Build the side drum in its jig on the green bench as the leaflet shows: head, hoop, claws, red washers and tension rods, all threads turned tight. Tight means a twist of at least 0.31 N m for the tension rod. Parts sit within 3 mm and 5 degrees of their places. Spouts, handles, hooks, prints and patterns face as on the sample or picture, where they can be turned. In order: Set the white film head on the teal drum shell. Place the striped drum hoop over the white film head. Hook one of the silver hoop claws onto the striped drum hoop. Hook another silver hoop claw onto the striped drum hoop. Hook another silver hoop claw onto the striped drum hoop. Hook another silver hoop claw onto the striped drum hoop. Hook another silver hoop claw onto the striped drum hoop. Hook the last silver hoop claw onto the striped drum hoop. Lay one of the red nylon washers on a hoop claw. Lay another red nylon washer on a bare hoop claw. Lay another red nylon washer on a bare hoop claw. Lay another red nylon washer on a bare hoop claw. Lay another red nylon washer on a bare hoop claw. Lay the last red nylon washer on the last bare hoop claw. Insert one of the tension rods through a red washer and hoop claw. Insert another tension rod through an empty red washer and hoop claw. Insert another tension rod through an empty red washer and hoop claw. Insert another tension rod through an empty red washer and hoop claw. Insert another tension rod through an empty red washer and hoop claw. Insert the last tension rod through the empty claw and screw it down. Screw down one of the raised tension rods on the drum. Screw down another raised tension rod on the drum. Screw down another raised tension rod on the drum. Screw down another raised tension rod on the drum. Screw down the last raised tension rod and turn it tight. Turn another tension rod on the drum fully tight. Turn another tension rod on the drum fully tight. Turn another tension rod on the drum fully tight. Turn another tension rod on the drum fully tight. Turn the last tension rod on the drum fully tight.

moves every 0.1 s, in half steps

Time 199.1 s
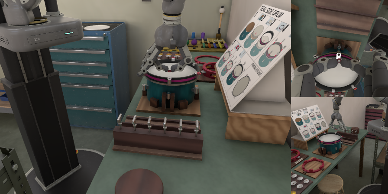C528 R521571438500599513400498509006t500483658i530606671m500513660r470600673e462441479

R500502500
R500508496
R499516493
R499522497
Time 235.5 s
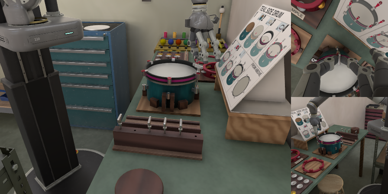C528 R557570481504599490538490408002t500486675i530595676m500511677r470595676e468451485

R500498500500502500500t500506497m500491496
R499496502498506499500t500499500m500500499
R499496502496510498500t500498500m500501500
R499496502496510498500t500497500m500502500
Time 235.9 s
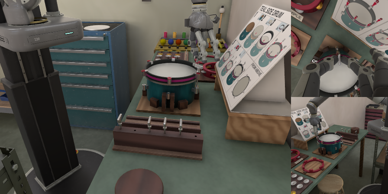C528 R557569481504599489533488406006t500484676i530595676m500513678r470595676e468452487

R500496500496510498500t500496500m500503500
R498492499496506498500m500503499
R495482496496496498500i500505497m500503500r500505498
R493470488496486500500t500498500i500517491r500517491
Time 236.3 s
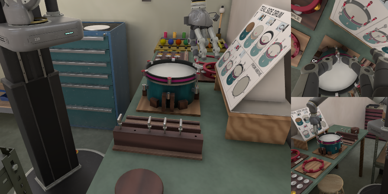C528 R556566481505599486532485407012t500481676i530598675m500516678r470598675e467450488

R485464471497476501500i500517490m500502500r500520489
R480462455500470500500i500516490m500502500r500518488
R470470434502472501500i500514490r500514490
R464480420502474501500i500511491r500509492
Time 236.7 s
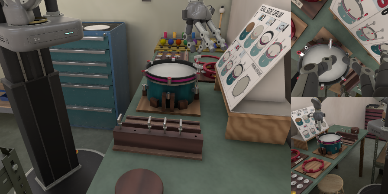C528 R551559469508599487551485416015t500480676i530619662m500518678r470620661e461441481

R459496411502474501500i500507494r500506495
R457508406502474501500i500504496
R456516403501474503500
R457520401501472503500
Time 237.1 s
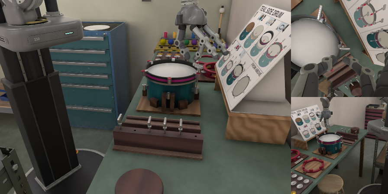C528 R543561450510599489566486426016t500480676i530624657m500519678r470624657e457434468

R456524403502474501500
R457524406502474501500
R457524406501474503500
R457524406501474503500
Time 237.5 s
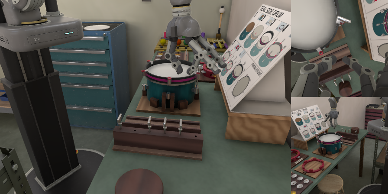C528 R532567426510599493582487444016t500480676i530624657m500519678r470624657e454432454

R458524408500476500500
R456526407500476500500
R457524406501474503500
R459526406501474503500
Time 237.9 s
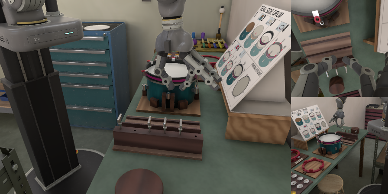C528 R524572408510599495591488459016t500480676i530624657m500519678r470624657e452433438

R460526409500476500500
R460528414500476500500
R465528425502480501500
R474524440500484500500
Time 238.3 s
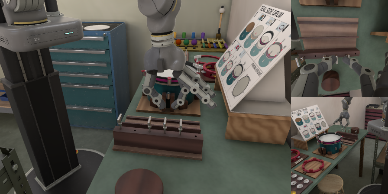C528 R515579387511599498597489477016t500480676i530624657m500519678r470624657e448437423

R482518460500490500500
R489512477500494500500
R495508491
hold
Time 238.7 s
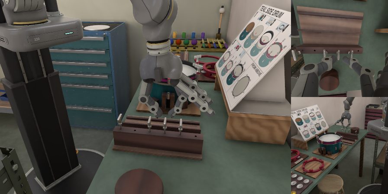C528 R512581383511599499598489482016t500480676i530624657m500519678r470624657e447440418

hold
R500498500
hold
hold
R500504500
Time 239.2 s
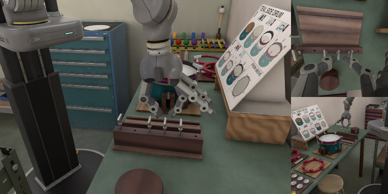C528 R513581383511599498598489482016t500480676i530624657m500519678r470624657e447440418

R500510500
R501518498
R503522499
R500524500
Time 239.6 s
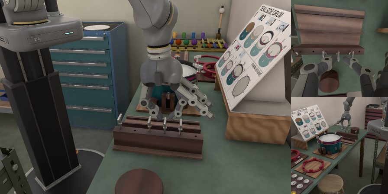C528 R513585383511599498598489482016t500480676i530624657m500519678r470624657e449442417

R499522502
R500516500
R500510500
hold
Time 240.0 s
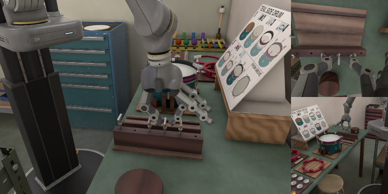C528 R513588383511599498598489482016t500480676i530624657m500519678r470624657e450444416

hold
R500500500t500504500m500497500
Rt500505500m500496500
hold
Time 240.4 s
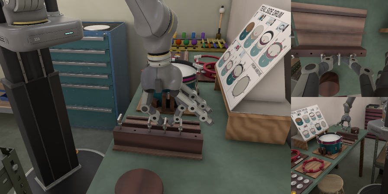C528 R513589383511599498598489482010t500483676i530624657m500516678r470624657e450444416

Rt500505500m500496500
Rt500505500m500496500
Rt500500501m500496500
Rt500502499m500497499
Rt500507496i500497503m500490495r500496504
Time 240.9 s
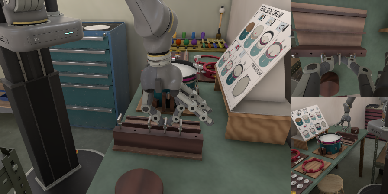C528 R513589383511599498598489482005t500485676i530624657m500513678r470624657e450444416

Rt500513494i500494505m500482491r500493506
Rt500514493i500493506m500480490r500493506
Ri500492506r500492506
Rt500513494i500492506m500481491r500492506
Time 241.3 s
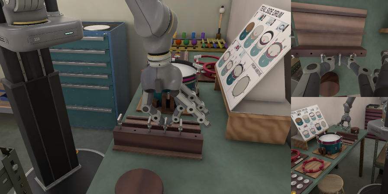C528 R513589383511599498598489482002t500487675i530617663m500512677r470617664e450444416

Ri500492506r500492506
Ri500492505r500492505
R500498500i500492505r500493505
R500492500i500492505r500495503
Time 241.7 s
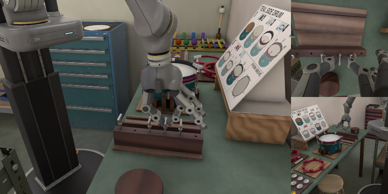C528 R513588383511599498598489482002t500487675i530606670m500512677r470607671e450444416

R500484500i500492505r500496502
R500472500i500492504r500499500
R500460500i500493503r500498501
R500454500i500495502r500496502
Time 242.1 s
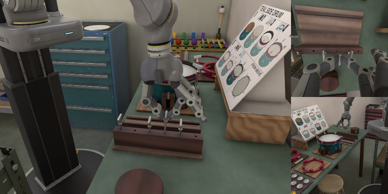C528 R513581383511599498598489482002t500487675i530597675m500512677r470603673e448441418

R497452501
R500452500
R500458500i500498501r500497501
R500470500
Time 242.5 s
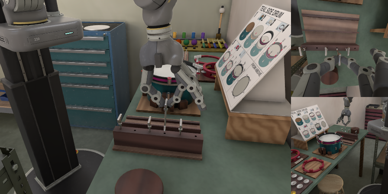C528 R513572383511599498598489482002t500487675i530595676m500512677r470598675e444435420

R500480500r500497501
Rr500497501
R500498500
hold
hold
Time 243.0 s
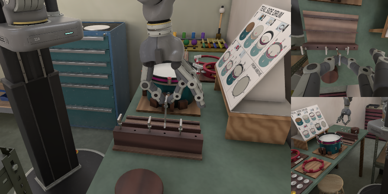C528 R513570383511599498598489482002t500487675i530594676m500512677r470595676e443434421

R501494507
R504490520
R507480539
R509472558
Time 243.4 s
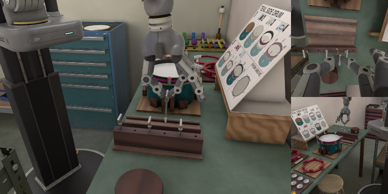C528 R514567389511599498598489482002t500487675i530594676m500512677r470595676e442432424

R511466572499500502500
R513460582
R516456590
R515456596
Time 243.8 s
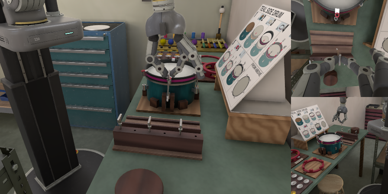C528 R517558408510599498598489482002t500487675i530594676m500512677r470595676e440426435

R515454596
R517456597
R518462600
R517470602502502501500
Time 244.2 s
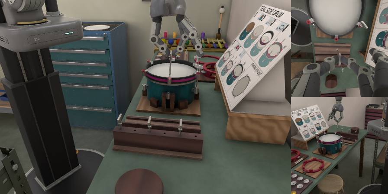C528 R521549431510599498598490481002t500487675i530594676m500512677r470595676e437421446

R516480599
R516488599
R518492600500500500500
R519496603
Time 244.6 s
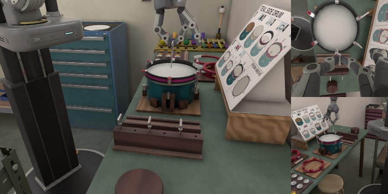C528 R525546453510599498598490480002t500487675i530594676m500512677r470595676e437419455

R518498605
R518498605
R518498605
R518498605501500498500
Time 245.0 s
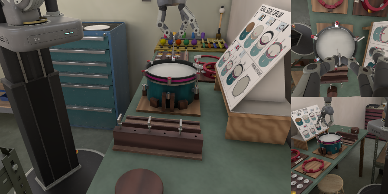C528 R529546477510599498598490480002t500487675i530594676m500512677r470595676e441421463

R515498601
R515498592
R514498580
R509500567
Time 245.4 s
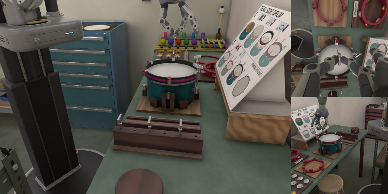C528 R531546495510599498597489480002t500487675i530594676m500512677r470595676e444424471

R507498546
R505498527
hold
hold
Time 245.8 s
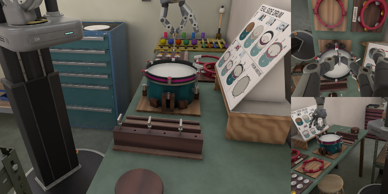C528 R533546502510599498597489480002t500487675i530594676m500512677r470595676e446426474

hold
R500498500500502500500
hold
R500500500
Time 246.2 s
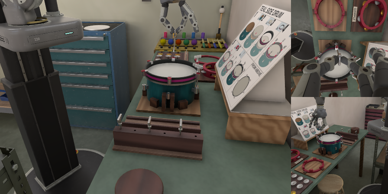C528 R533545502510599498597489479002t500487675i530594676m500512677r470595676e446426474

R500502500
R500510500
R502520501
R501522498
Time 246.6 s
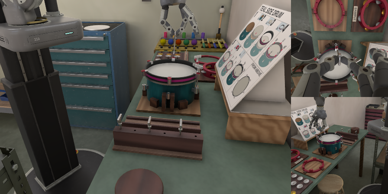C528 R533549502510599498597489479002t500487675i530594676m500512677r470595676e447427475

R501520498
R500516500
R498512499
R498508499
